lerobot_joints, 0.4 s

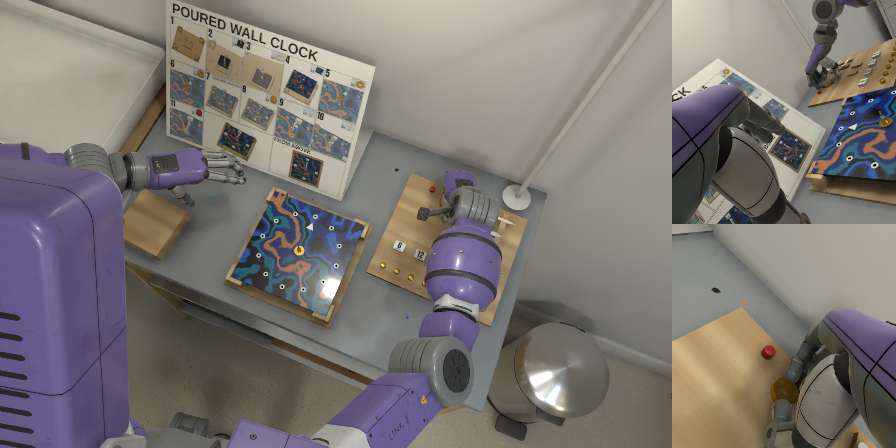R joints 76 32 -39 45 56 -48 -11, 674 -330 3, 0 0 -100, 99 15 0, 10, tips 17 29 106, 18 63 107, 7 44 73, -10 40 65. L joints 107 60 -104 111 86 -14 -8, 512 100 139, 21 -31 -93, -53 76 -37, 96, tips 15 9 124, 21 -102 125, 4 -102 125, -12 -103 122. Torso joints 440. Base. Camera 152 -238 1033, 37 11 -92, 28 -96 0
{"right_j1.pos": 75.6, "right_j2.pos": 32.0, "right_j3.pos": -39.3, "right_j4.pos": 45.4, "right_j5.pos": 55.7, "right_j6.pos": -47.7, "right_j7.pos": -11.0, "right_grip.pos": 10, "right_thumb_x.pos": 17.1, "right_thumb_y.pos": 28.6, "right_thumb_z.pos": 105.7, "right_index_x.pos": 17.9, "right_index_y.pos": 63.1, "right_index_z.pos": 106.9, "right_middle_x.pos": 6.5, "right_middle_y.pos": 43.8, "right_middle_z.pos": 72.7, "right_ring_x.pos": -10.0, "right_ring_y.pos": 40.5, "right_ring_z.pos": 65.1, "left_j1.pos": 107.2, "left_j2.pos": 60.0, "left_j3.pos": -103.7, "left_j4.pos": 110.9, "left_j5.pos": 86.1, "left_j6.pos": -13.6, "left_j7.pos": -8.4, "left_grip.pos": 100, "left_thumb_x.pos": 15.2, "left_thumb_y.pos": 8.7, "left_thumb_z.pos": 124.0, "left_index_x.pos": 21.4, "left_index_y.pos": -102.3, "left_index_z.pos": 125.4, "left_middle_x.pos": 4.1, "left_middle_y.pos": -102.2, "left_middle_z.pos": 125.5, "left_ring_x.pos": -12.5, "left_ring_y.pos": -102.9, "left_ring_z.pos": 121.6, "t1.pos": 439.7, "forward.pos": 0.0, "left.pos": 0.0, "turn_left.pos": 0.0}

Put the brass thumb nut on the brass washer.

{"right_j1.pos": 75.6, "right_j2.pos": 32.6, "right_j3.pos": -39.2, "right_j4.pos": 46.9, "right_j5.pos": 55.4, "right_j6.pos": -48.6, "right_j7.pos": -10.0, "right_grip.pos": 0, "right_thumb_x.pos": 18.2, "right_thumb_y.pos": 39.9, "right_thumb_z.pos": 101.8, "right_index_x.pos": 19.3, "right_index_y.pos": 52.1, "right_index_z.pos": 101.9, "right_middle_x.pos": 6.5, "right_middle_y.pos": 43.8, "right_middle_z.pos": 68.5, "right_ring_x.pos": -10.0, "right_ring_y.pos": 40.5, "right_ring_z.pos": 60.8, "left_j1.pos": 107.2, "left_j2.pos": 60.0, "left_j3.pos": -103.7, "left_j4.pos": 110.9, "left_j5.pos": 86.1, "left_j6.pos": -13.6, "left_j7.pos": -8.3, "left_grip.pos": 100, "left_thumb_x.pos": 15.2, "left_thumb_y.pos": 8.4, "left_thumb_z.pos": 124.4, "left_index_x.pos": 21.4, "left_index_y.pos": -102.2, "left_index_z.pos": 125.6, "left_middle_x.pos": 4.1, "left_middle_y.pos": -101.9, "left_middle_z.pos": 125.5, "left_ring_x.pos": -12.5, "left_ring_y.pos": -102.6, "left_ring_z.pos": 121.6, "t1.pos": 439.7, "forward.pos": -0.1, "left.pos": 0.1, "turn_left.pos": 0.0}
